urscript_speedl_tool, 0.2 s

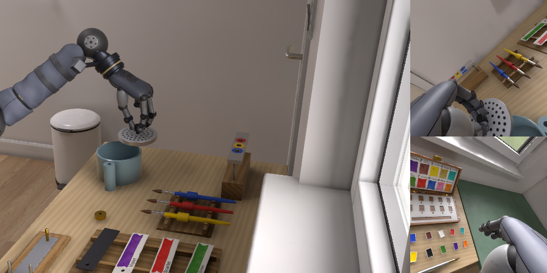R -408 392 476, 0 100 0, 58 0 -82, 96, tips 15 -12 123, 21 106 124, 4 106 125, -13 107 122, -28 104 102. L -143 510 1137, 9 100 -2, -94 9 32, 8, tips 15 -34 124, 23 -57 125, 6 -57 125, -10 -42 56, -22 -42 51. Base. Camera 1411, 2 42 91, 100 -4 0

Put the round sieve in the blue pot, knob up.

speedl(in_tool([0.000, 0.000, 0.000, 0.00, 0.00, 0.00]), a=5) # right
rq_move(0) # right
set_thumb([0.000, 0.000, 0.000]) # right
set_index([0.000, 0.000, 0.000]) # right
set_middle([0.000, 0.000, 0.000]) # right
set_ring([0.000, 0.000, 0.000]) # right
set_little([0.000, 0.000, 0.000]) # right
speedl(in_tool([0.059, 0.149, 0.043, 0.01, 0.01, 0.03]), a=5) # left
rq_move(255) # left
set_thumb([0.000, 0.000, 0.000]) # left
set_index([0.000, 0.000, 0.000]) # left
set_middle([0.000, 0.000, 0.000]) # left
set_ring([0.000, 0.000, 0.000]) # left
set_little([0.000, 0.000, 0.000]) # left
set_base([0.000, 0.000, 0.00])
